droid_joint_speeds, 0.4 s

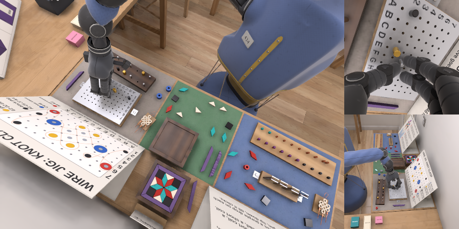R joints 135 29 -122 107 -63 22 115, 787 -115 50, 24 7 -97, 59 78 20, 0, tips 0 -12 176, 15 11 178, -15 7 177. Torso joints 325. Base. Camera 757 255 634, -22 -26 -94, -86 50 6

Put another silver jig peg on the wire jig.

[0.05, 0.04, 0.01, -0.01, -0.05, 0.05, -0.05, 0.95, 0.000, -0.006, 0.000, 0.000, 0.003, 0.001, 0.000, 0.011, 0.002, 0.000, 0.000, 0.000, 0.000]
